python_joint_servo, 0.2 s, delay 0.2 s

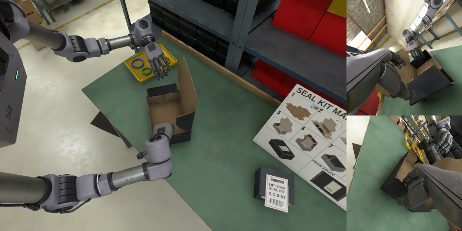R joints 0 -5 90 -145 78 86, 414 -32 61, 21 4 -98, 7 100 5, 30, tips 15 24 124, 22 69 126, 5 69 125, -13 70 122, -33 70 109. L joints 14 29 65 -85 90 70, 467 255 162, 19 -49 -85, 2 87 -49, 75, tips 15 -2 124, 25 -91 125, 5 -92 125, -15 -92 121, -37 -92 108. Torso joints 617. Base. Camera 400 -399 841, 9 52 -85, 96 -27 -6
right.servo_j([0.004, -0.084, 1.575, -2.528, 1.365, 1.497])
right.gripper.move(0.030)
right.move_thumb(0.015, 0.024, 0.124)
right.move_index(0.022, 0.069, 0.126)
right.move_middle(0.005, 0.069, 0.125)
right.move_ring(-0.013, 0.070, 0.122)
right.move_little(-0.033, 0.070, 0.109)
left.servo_j([0.244, 0.499, 1.130, -1.481, 1.573, 1.223])
left.gripper.move(0.075)
left.move_thumb(0.015, -0.002, 0.124)
left.move_index(0.025, -0.091, 0.125)
left.move_middle(0.005, -0.092, 0.125)
left.move_ring(-0.015, -0.092, 0.121)
left.move_little(-0.037, -0.092, 0.108)
torso.move(0.617)
base.move(0.000, 0.000, 0.000)

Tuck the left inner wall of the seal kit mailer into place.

right.gripper.move(0.016)
right.move_thumb(0.015, 0.031, 0.124)
right.move_index(0.021, 0.059, 0.125)
right.move_middle(0.005, 0.062, 0.125)
right.move_ring(-0.013, 0.062, 0.122)
right.move_little(-0.031, 0.064, 0.109)
left.move_index(0.024, -0.091, 0.125)
left.move_ring(-0.014, -0.091, 0.121)
left.move_little(-0.038, -0.092, 0.108)
